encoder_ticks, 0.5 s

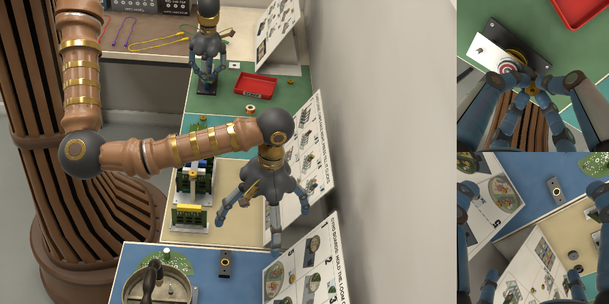R joints 102 53 -81 105 55 -105 -96, 445 -680 1013, 0 0 -100, 0 100 0, 195, tips 0 -110 179, 109 0 179, 0 109 179, -109 0 179. L joints 33 89 -137 121 60 -52 -102, 459 141 882, 0 0 -100, 93 -37 0, 19, tips 0 19 178, 19 1 179, 1 -19 179, -18 0 179. Torso joints 494. Base. Camera 143 -1465 1973, 19 72 -67, 98 -21 5
3213,2655,1123,3237,2677,850,960,195,0,-110,179,109,0,179,0,109,179,-109,0,179,2420,3060,494,3429,2729,1452,889,19,0,19,178,19,1,179,1,-19,179,-18,0,179,494,0,0,2048

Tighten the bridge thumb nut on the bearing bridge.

3214,2655,1123,3238,2677,849,961,195,0,-110,179,109,0,179,0,109,179,-109,0,179,2298,3160,386,3432,2727,1597,367,19,0,20,178,20,1,179,1,-20,179,-20,0,179,494,0,0,2048
